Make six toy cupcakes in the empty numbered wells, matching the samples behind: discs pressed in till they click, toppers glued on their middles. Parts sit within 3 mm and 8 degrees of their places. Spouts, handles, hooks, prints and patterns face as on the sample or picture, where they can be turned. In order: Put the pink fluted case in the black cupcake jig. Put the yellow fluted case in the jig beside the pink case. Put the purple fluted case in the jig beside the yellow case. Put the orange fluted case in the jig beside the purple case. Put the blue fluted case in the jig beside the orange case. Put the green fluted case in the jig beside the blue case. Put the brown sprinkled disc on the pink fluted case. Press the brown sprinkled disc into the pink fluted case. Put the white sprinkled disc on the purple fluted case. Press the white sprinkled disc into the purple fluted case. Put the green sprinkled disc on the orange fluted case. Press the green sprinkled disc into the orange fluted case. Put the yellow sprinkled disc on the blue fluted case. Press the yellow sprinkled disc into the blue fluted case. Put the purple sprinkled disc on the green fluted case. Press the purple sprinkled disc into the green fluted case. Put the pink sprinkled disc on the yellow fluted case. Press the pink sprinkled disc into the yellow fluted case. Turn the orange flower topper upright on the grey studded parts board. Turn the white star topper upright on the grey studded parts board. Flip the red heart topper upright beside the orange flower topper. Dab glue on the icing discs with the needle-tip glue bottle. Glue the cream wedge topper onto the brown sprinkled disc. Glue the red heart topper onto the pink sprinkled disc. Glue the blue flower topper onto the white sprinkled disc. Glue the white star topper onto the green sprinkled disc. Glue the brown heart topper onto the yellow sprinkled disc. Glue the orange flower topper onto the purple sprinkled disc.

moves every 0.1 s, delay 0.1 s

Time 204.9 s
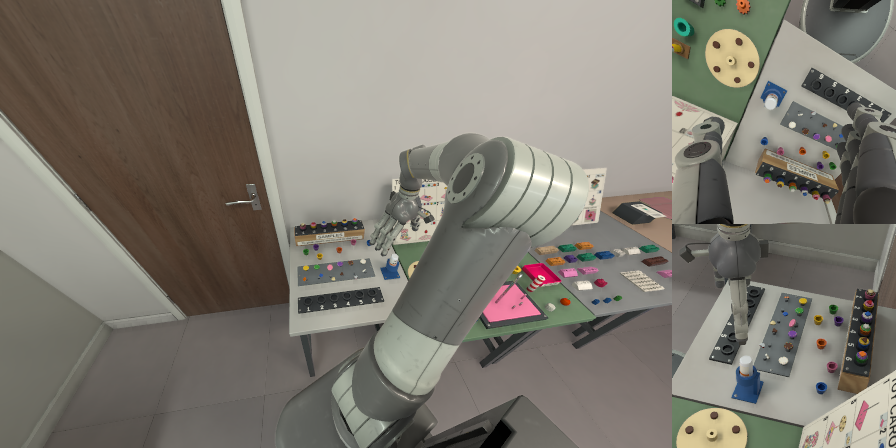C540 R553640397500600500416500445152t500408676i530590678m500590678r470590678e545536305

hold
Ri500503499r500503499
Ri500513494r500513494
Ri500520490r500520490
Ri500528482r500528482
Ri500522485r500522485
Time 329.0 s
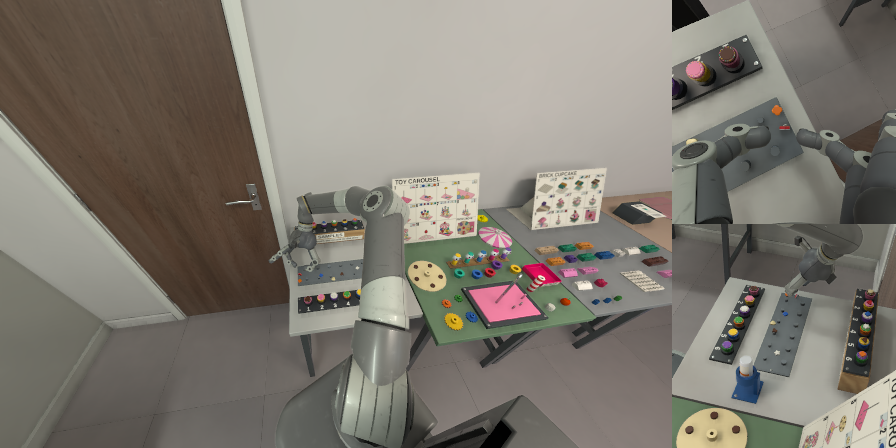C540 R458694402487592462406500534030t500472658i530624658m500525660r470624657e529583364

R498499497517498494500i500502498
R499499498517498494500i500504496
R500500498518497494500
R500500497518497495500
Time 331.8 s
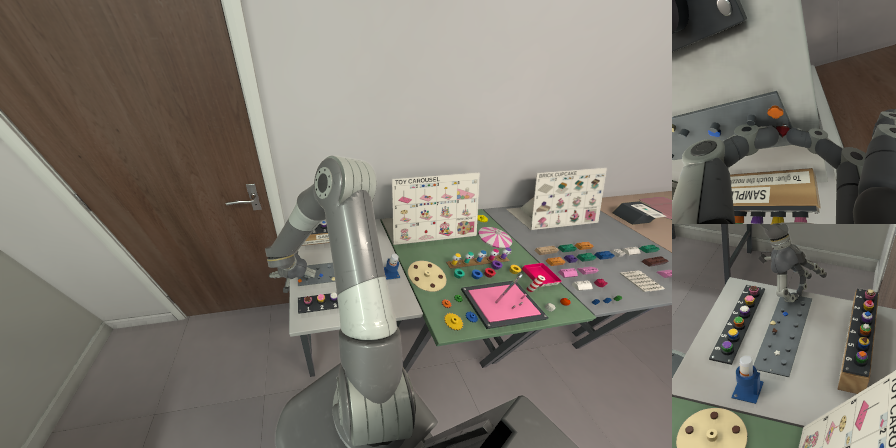C540 R457704401508591540402500520009t500481659i530621661m500513661r470624657e502559348

R500493500498500501500t500502499i500500499m500497499r500495505
R501487500496500501500i500500499r500494505
R504487500490500502500i500501499r500497502e523498501
R505491502485500503500e532506509
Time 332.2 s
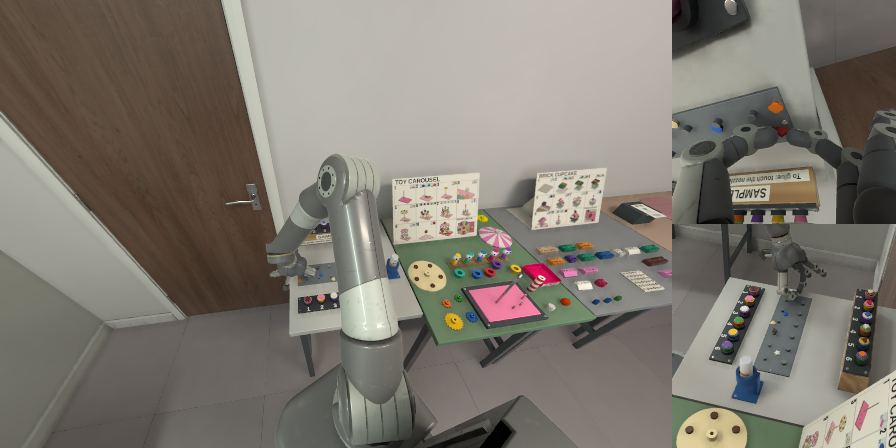C540 R457699401506594533402500520009t500481658i530615665m500513661r470618663e507557348

R506495502482500503500r500498501
R505497501482500504500
R504499501482500504500
R505500502482500504500
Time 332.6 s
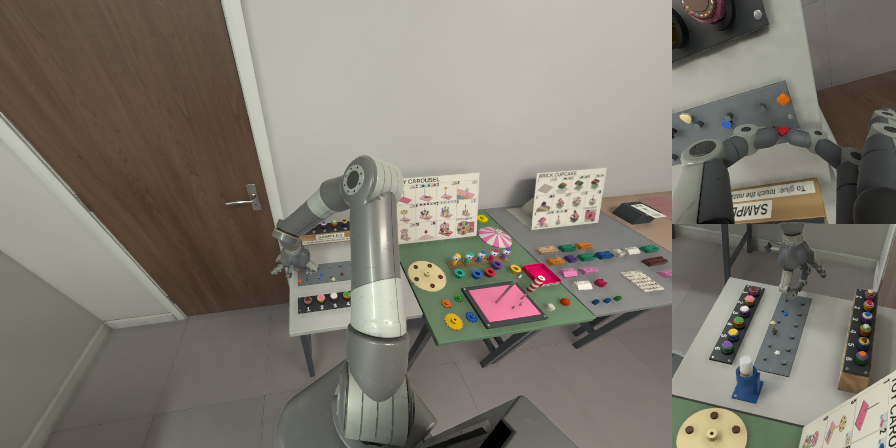C540 R459698401502599511402500519009t500481658i530616665m500513661r470616664e520564354

R505501502482500504500
R505501501482500504500
R505502501482500504500
R505503501482500504500
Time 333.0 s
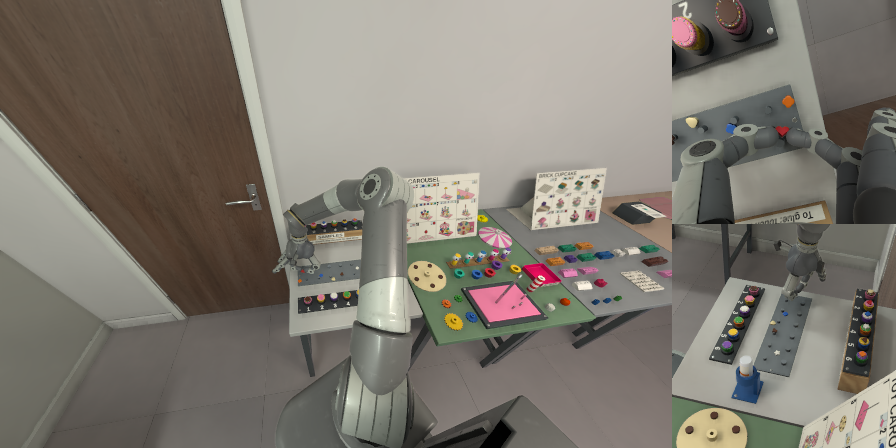C540 R462698401496598480402500519009t500481658i530616665m500513661r470616664e527576360

R505506501482500503500
R504508501484500503500
R503511501489500502500
R502511500494500501500
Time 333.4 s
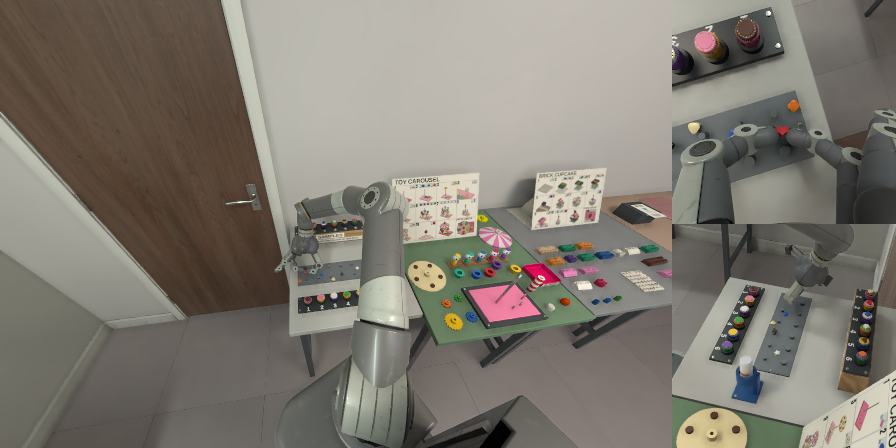C540 R463701401492591460402500519009t500481658i530616665m500513661r470616664e526589366

R501509501
R500507502
hold
hold
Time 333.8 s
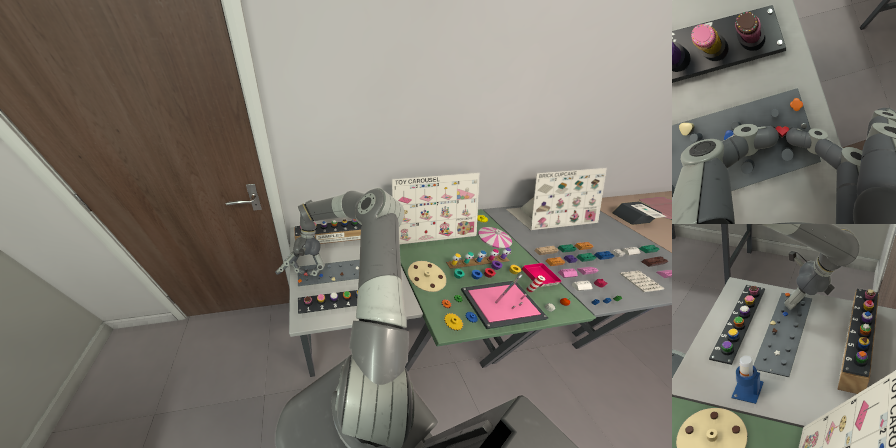C540 R464704401492590457402500519009t500481658i530616665m500513661r470616664e526592368

R500501500t500501500i500503498
Ri500501499m500499500
R500500500t500499500i500500499m500501500
R500499500t500497500i500499501m500502500
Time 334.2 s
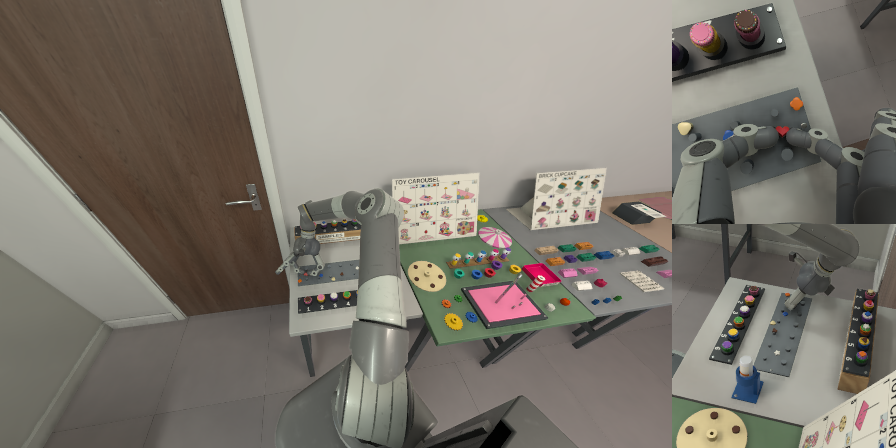C540 R464704402492590457402500519009t500481658i530616664m500513661r470616664e525592368

R500496500t500496500i500497502m500504500
R500494500t500493500i500499501m500509500r500502499
R500492500t500493500i500504496m500511500r500505496
R500491500t500495500i500510492r500506495
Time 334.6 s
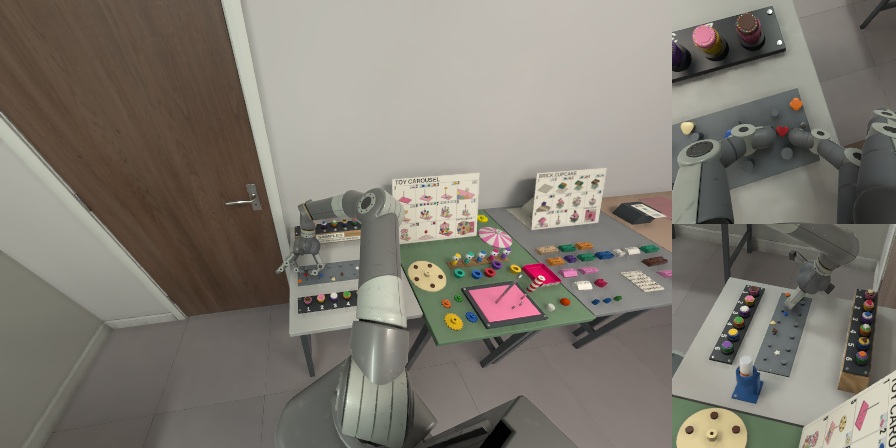C540 R464702402492590457402500519019t500476658i530612668m500519661r470617663e526590367

R500494500r500506495
Ri500509493m500501499
Rr500503498
Ri500503497
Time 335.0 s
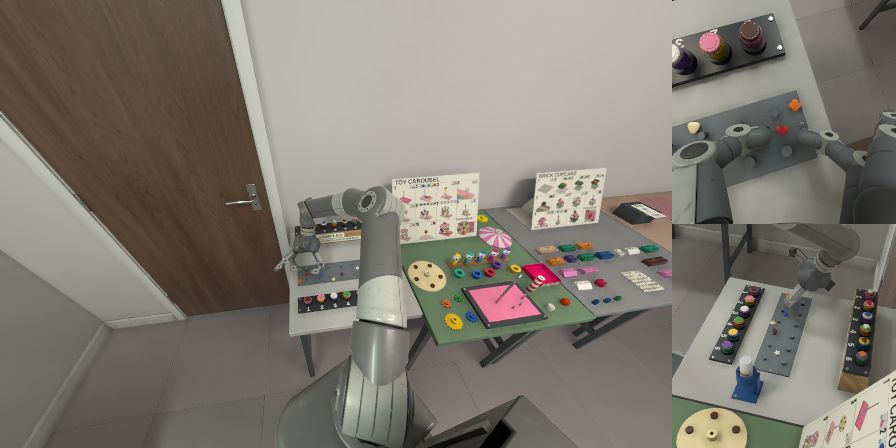C540 R464700402492590457402500519029t500473658i530622659m500525660r470624657e526589367

R500498500t500497500m500504500
R500489500t500492500m500508500e503497498
R501478500i500501499
R502464500
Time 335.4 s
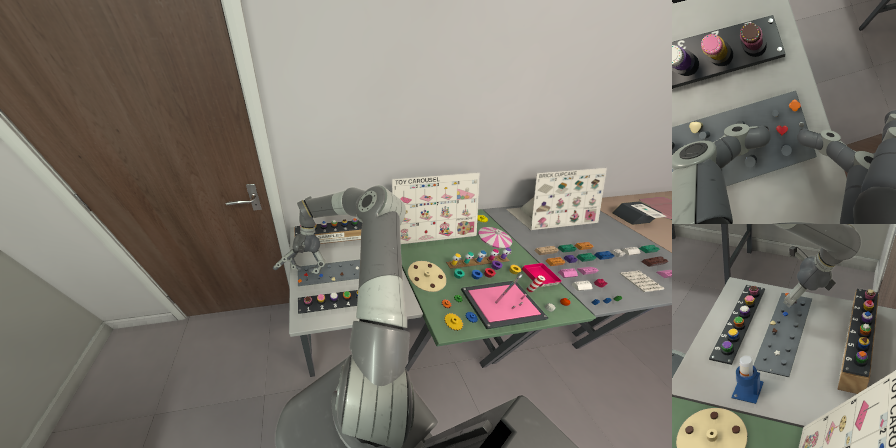C540 R464697401492590457402500519038t500469658i530624657m500530660r470625657e527586365

R505453499
R520455499502501499500t500499500
R536466500504502499500
R548480501506503499500e530474477
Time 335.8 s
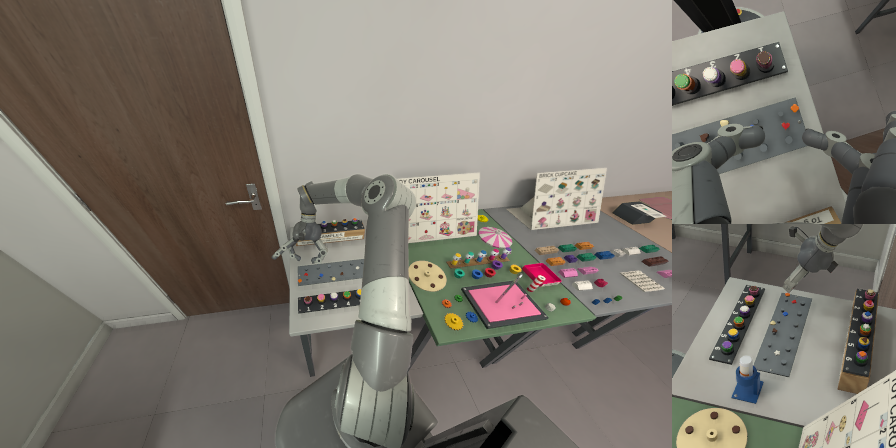C540 R470678402492591460402500520045t500465658i530625657m500533660r470625657e533572357

R553492501507503498500e532478476
R555497500507503498500e529481476
R555497500507503498500e526482475
R555497501507503497500e524483475
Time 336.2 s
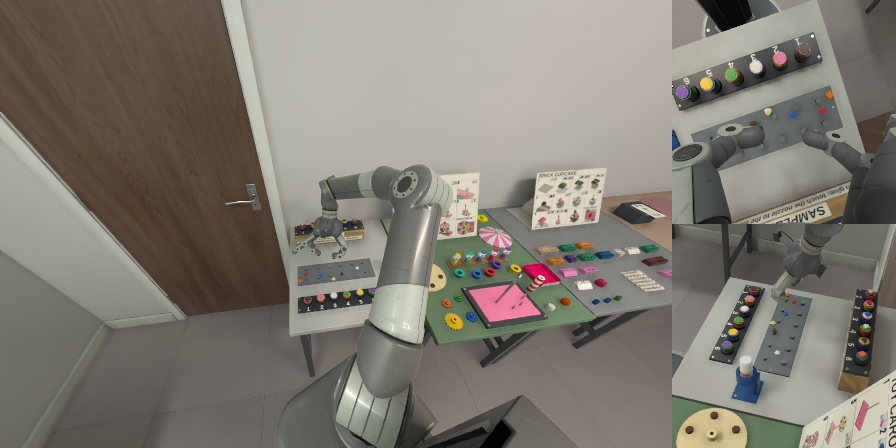C540 R496675402492596472403499525045t500465658i530625657m500533660r470625657e546563346

R555497501507503497500
R555498501507503498500
R555498500507503497500
R555497500507503497500
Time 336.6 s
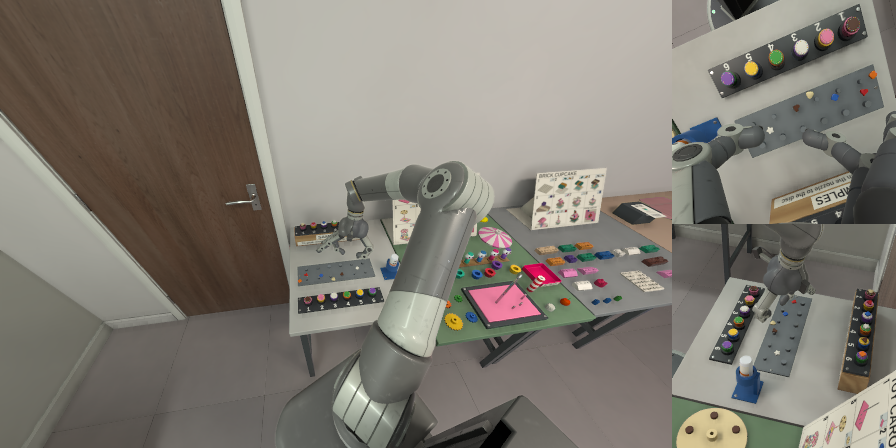C540 R518674403494598482404499529045t500465658i530625657m500533660r470625657e555557335

R555497501507503497500
R555497500507503497500e516493477
R554498501507503497500e516495477
R550501501507503497500e514497481
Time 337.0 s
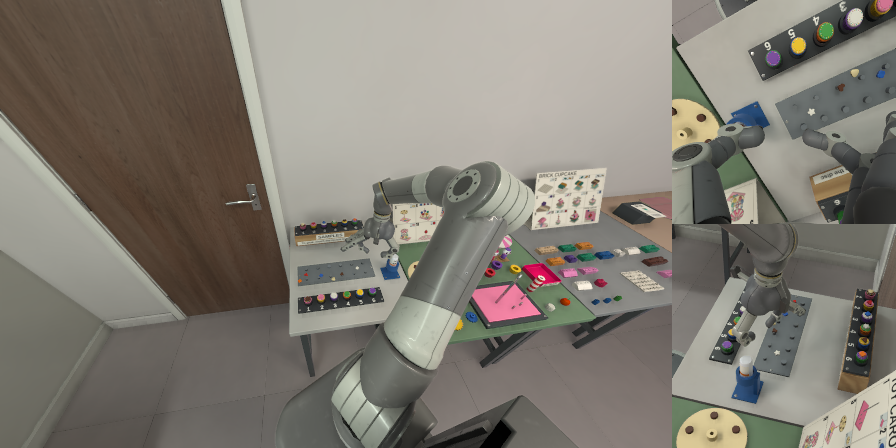C540 R545673404498600494406500534045t500465658i530625657m500533660r470625657e562553324

R543505500506503497500
R525512500
R508517500
R500513501
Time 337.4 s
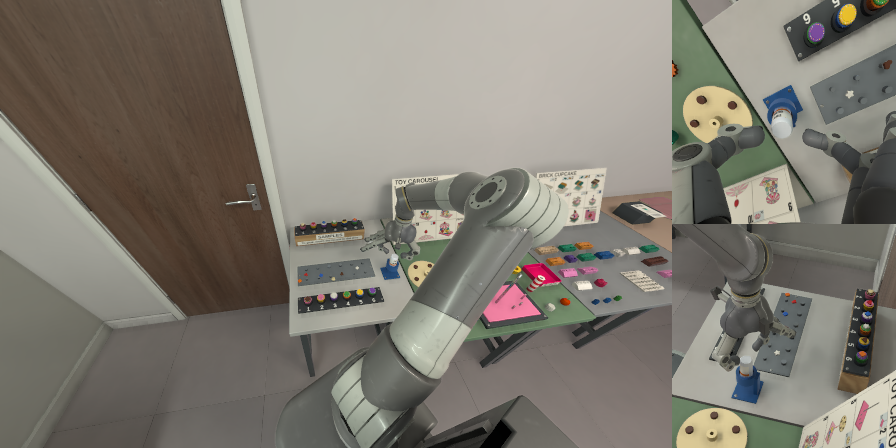C540 R557676404500600499407500536045t500465658i530625657m500533660r470625657e566555322

hold
hold
hold
R499504501501500500500t500502500m500496500
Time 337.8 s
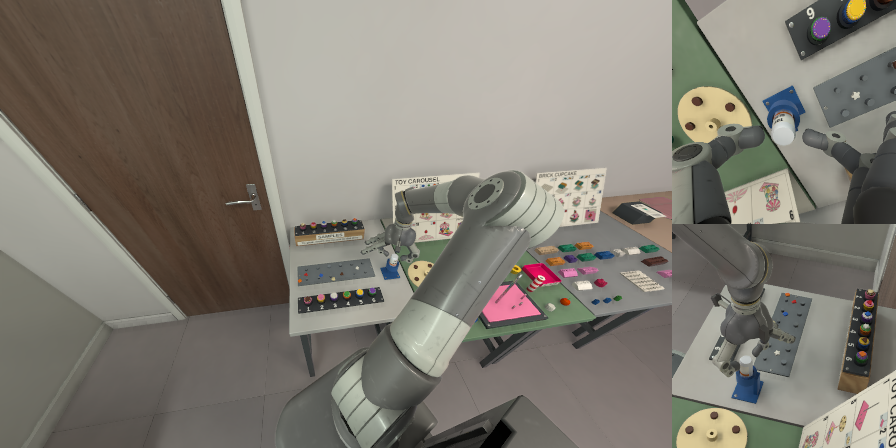C540 R557679404500600499407500536045t500465658i530625657m500533660r470625657e566555322

R498508501t500503500m500495500
R499509500t500505500m500495500
R500506500t500506500m500495500
R500503499t500505500m500495500
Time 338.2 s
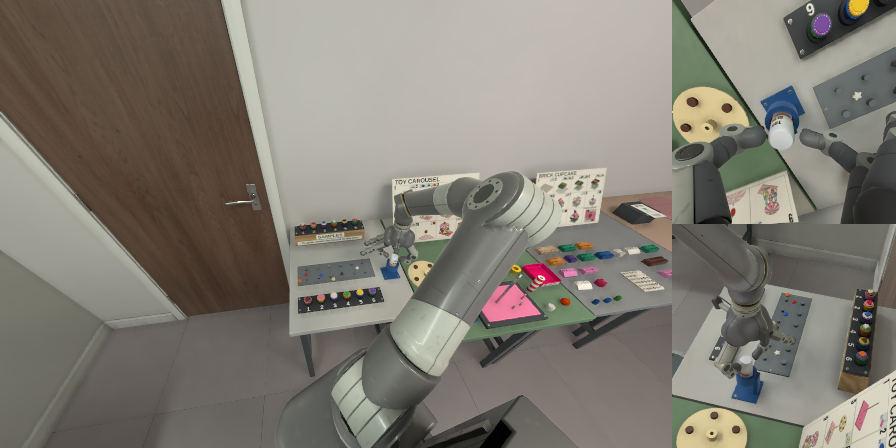C540 R557682404500600500407500536037t500468658i530625657m500528660r470625657e567556323

Rt500504500m500495500
Rt500503500m500495500
R500500500t500503500m500495500
Rt500499499m500499499
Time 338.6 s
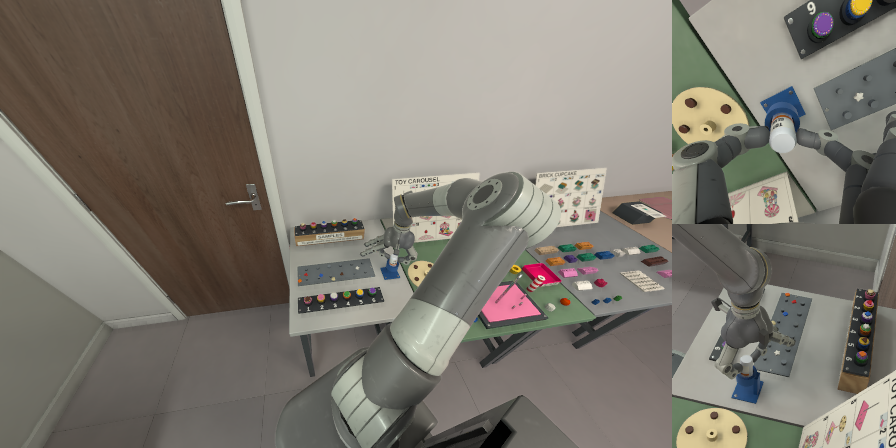C540 R557682404500600500407500536028t500472658i530625657m500523660r470625657e567556324

Rt500501499i500495504m500496498r500497502
Rt500501498i500493506r500493506
Rt500504499i500493506m500495498r500492506
R500498500i500492506r500492506
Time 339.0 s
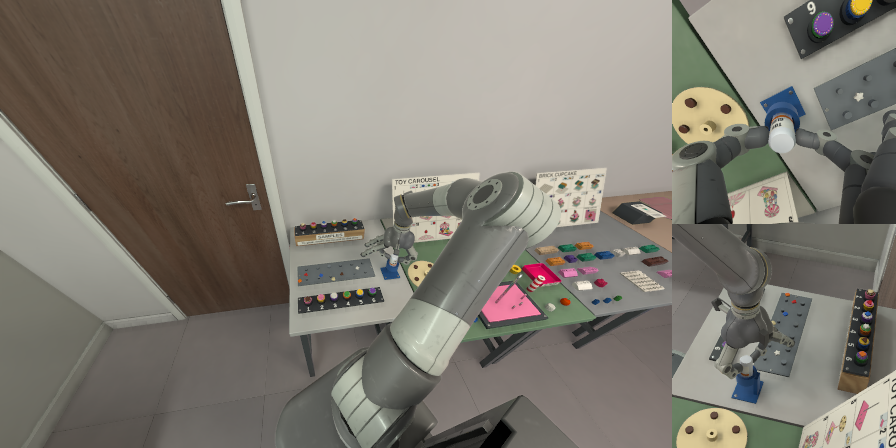C540 R557682404500600500407500536027t500472658i530620661m500522660r470620661e567557324

R500491500i500492506r500492506
R500481500i500492506r500492505
R500468500i500492505r500492505
R497460499i500492505r500492505e491484484
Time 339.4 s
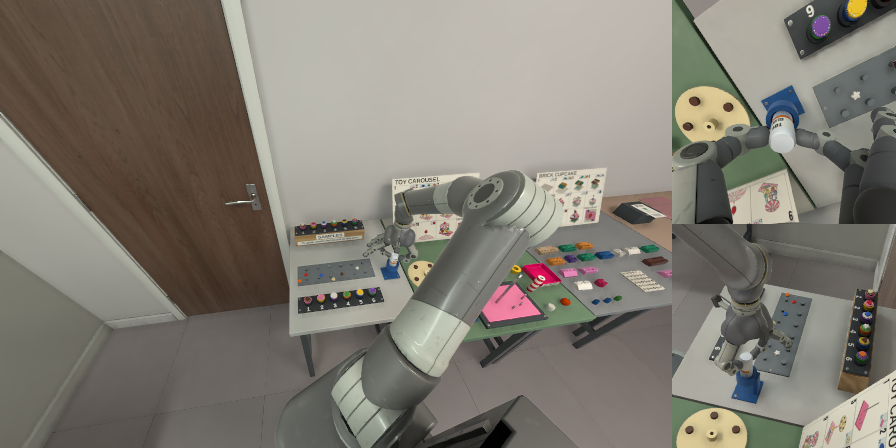C540 R557676404500600500407500536026t500472658i530611668m500522660r470610668e565553320

R484466494r500492505
R469478487i500494503r500493504
R457491483
R451500481
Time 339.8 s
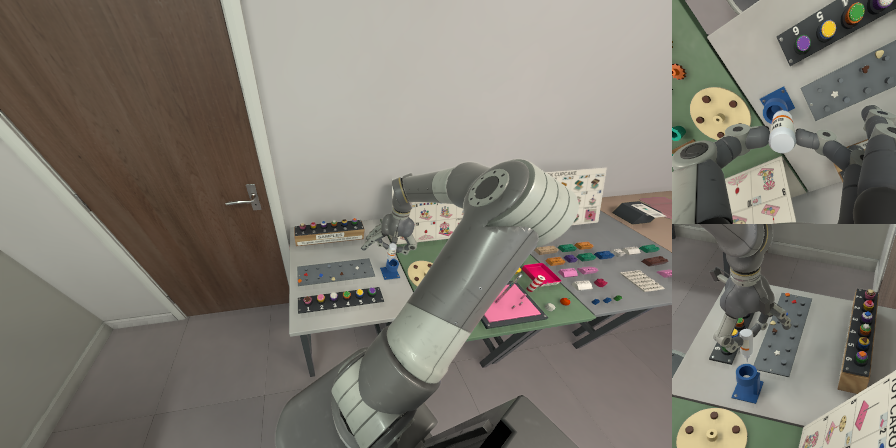C540 R545663399500600501407500536026t500472658i530602673m500522660r470601673e557545314

R450504480e483489496
R451505480e484491497
R451505480e482491498
R450505480e482492500
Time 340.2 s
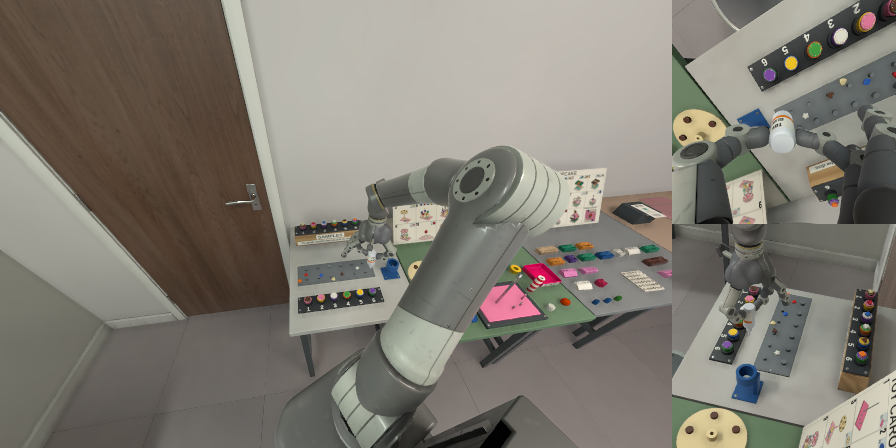C540 R526665392501600500407500536026t500472658i530601673m500522660r470600674e549540313

R450505479e482493501
R451505479e482495502
R450505480e482496504
R450505480e482497506
